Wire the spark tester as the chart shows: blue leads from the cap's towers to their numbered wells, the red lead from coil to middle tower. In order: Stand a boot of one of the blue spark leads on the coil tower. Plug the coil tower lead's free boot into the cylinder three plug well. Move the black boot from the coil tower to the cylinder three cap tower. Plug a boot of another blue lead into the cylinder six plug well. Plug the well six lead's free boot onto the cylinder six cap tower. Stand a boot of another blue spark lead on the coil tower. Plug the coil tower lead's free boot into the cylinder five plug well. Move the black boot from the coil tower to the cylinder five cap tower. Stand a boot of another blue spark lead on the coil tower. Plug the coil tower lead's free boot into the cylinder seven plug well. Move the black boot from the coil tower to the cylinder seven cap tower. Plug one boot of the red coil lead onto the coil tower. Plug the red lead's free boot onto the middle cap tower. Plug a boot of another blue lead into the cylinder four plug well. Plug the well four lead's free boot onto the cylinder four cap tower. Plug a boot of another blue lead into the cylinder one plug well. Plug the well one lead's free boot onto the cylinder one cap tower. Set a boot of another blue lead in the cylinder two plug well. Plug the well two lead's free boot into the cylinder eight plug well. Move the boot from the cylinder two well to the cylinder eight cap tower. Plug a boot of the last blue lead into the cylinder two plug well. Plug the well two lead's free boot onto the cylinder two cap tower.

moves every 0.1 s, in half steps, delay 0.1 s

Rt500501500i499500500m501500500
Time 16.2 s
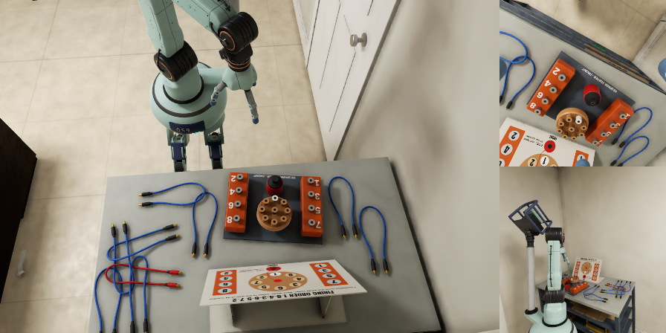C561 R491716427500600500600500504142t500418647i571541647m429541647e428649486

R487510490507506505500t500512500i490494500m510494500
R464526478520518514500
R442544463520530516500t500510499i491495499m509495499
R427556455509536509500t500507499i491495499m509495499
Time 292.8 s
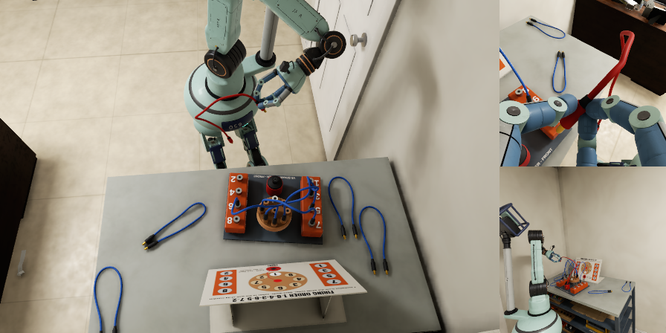C561 R509711420423546457467528590006t500486645i507508644m496507642e484650487

R584510460485494509500
R577510457487494511500
R564510446488492515500
R548512438492492519500
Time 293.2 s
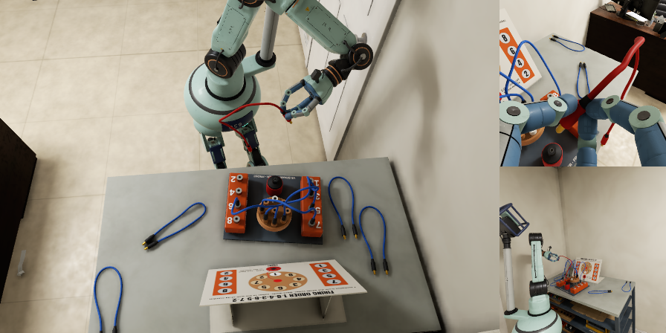C561 R526713411422536449460535585006t500486645i507508644m496507642e502655478

R531510451494494516500
R517506470497496510500
R505502486
Rt500530479i469478468m527479472
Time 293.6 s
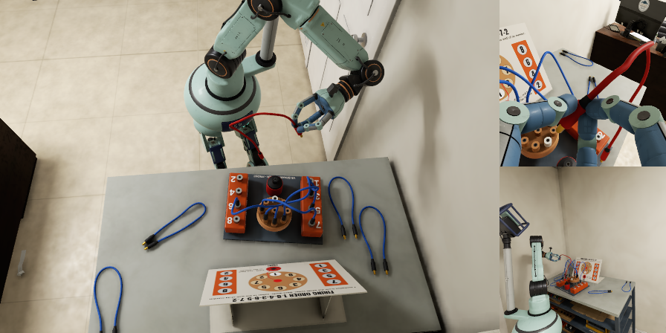C561 R533714402421526445454534582006t500486645i507508644m496507642e512660472

Rt500526484i474481476m522482479
Rt500525484m521482479
hold
hold
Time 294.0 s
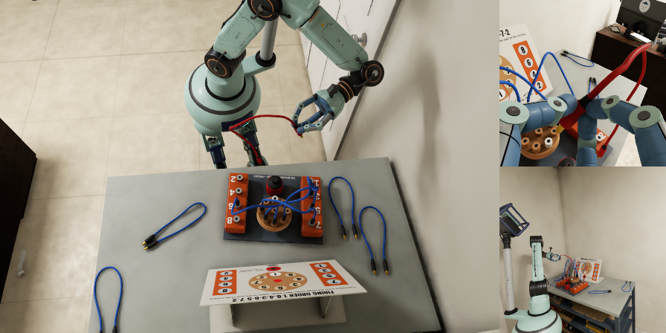C561 R532714402421526445454534582006t500485645i507508644m496507642e513660472

hold
hold
hold
hold
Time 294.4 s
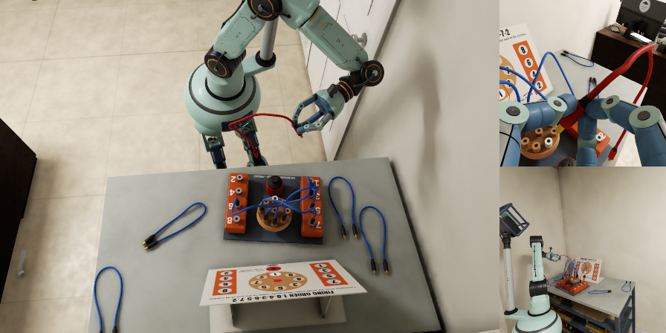C561 R532714402421526445454534582006t500485645i507508644m496507642e513660472

hold
hold
hold
hold
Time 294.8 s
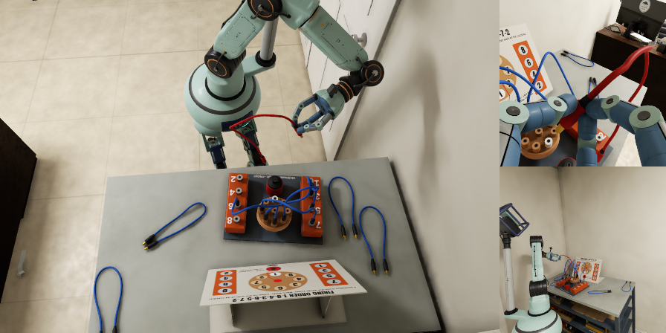C561 R532714402421526445454534582006t500485645i507508644m496507642e513660472

hold
hold
hold
hold
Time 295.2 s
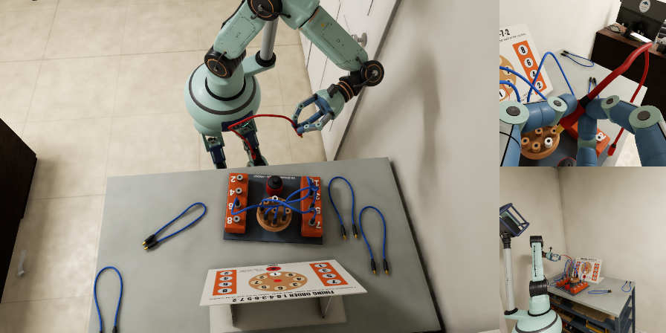C561 R532714402421526445454534582006t500485645i507508644m496507642e513660472

hold
hold
hold
hold
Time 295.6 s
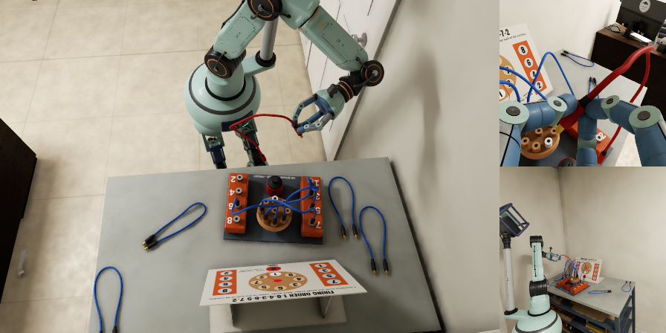C561 R532714402421526445454534582006t500485645i507508644m496507642e513660472

hold
hold
hold
hold
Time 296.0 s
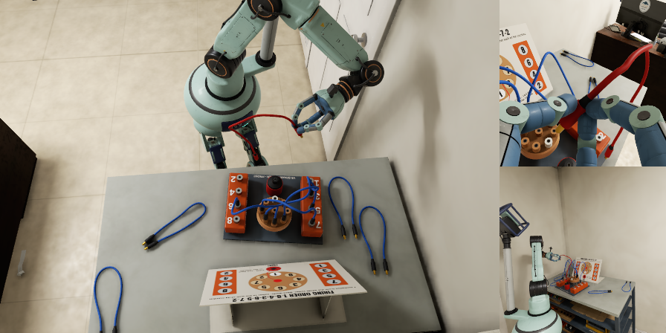C561 R532714402421526445454534582006t500485645i507508644m496507642e513660472

hold
hold
hold
hold
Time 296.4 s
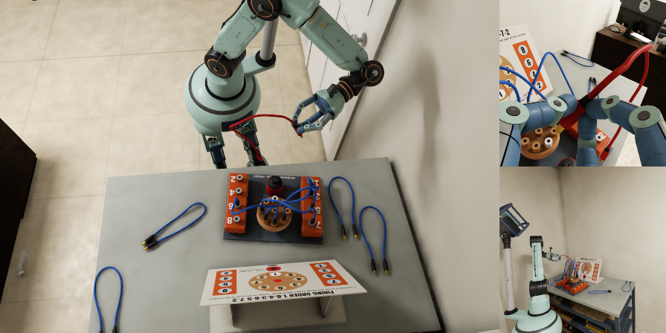C561 R532714402421526445454534582006t500485645i507508644m496507642e513660472

hold
hold
hold
hold
